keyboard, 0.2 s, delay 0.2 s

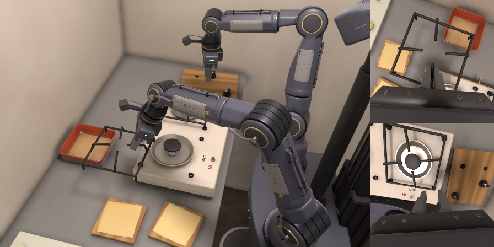R 113 819 1135, 0 100 0, -3 0 100, 26. L -130 839 793, -41 91 -1, -1 0 100, 6. Base. Camera 1008, 2 68 73, 100 -3 0

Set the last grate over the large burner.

L> d54 r10 w22 x6
